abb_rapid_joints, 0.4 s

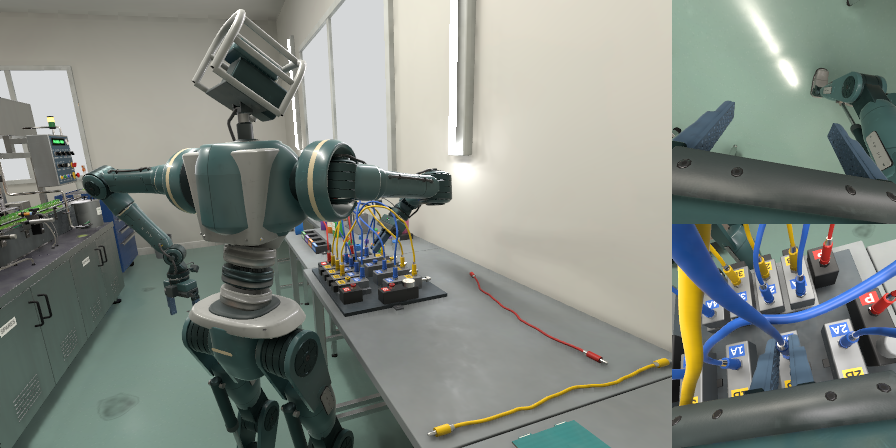R joints 79 33 -96 66 127 -86 -108, 472 -139 960, -46 47 -75, 71 70 0, 12. L joints 72 105 -145 128 -149 36 -129, 89 404 791, 0 -2 -100, 0 -100 2, 110. Torso joints 469. Base. Camera -659 -607 1332, 86 47 -22, 47 -88 -6
T_ROB_R: MoveAbsJ [79.4,33.0,-96.2,65.7,127.2,-86.2,-107.9], vmax, fine, tool0;
T_ROB_R: g_MoveTo 12.5;
T_ROB_L: MoveAbsJ [72.4,105.0,-145.4,127.5,-148.7,36.1,-128.8], vmax, fine, tool0;
T_ROB_L: g_MoveTo 110.0;
Set_torso [469.1];
Set_base [0.0,0.0,0.0];

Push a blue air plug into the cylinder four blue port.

T_ROB_R: MoveAbsJ [78.1,32.4,-96.1,64.2,126.6,-85.8,-109.3], vmax, fine, tool0;
T_ROB_R: g_MoveTo 0.2;
Set_base [-0.2,-0.1,0.0];
